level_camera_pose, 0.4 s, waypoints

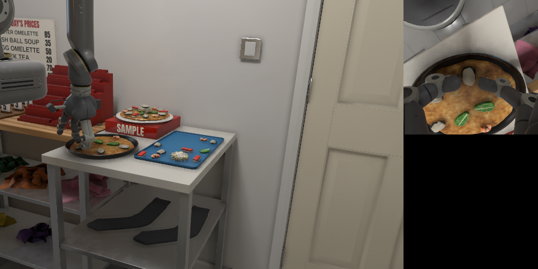R -386 347 1010, -9 99 10, -64 -14 76, 25, tips 0 -27 158, 30 114 166, 0 21 160, -30 114 165. Base. Camera 379, 2 27 96, 100 -6 0
R404587502491599510436486576025t500500500i500500500m500500500r500500500 B500500500

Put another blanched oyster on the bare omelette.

R433582516489599507417487554038t500495500i500509492m500509500r500511492
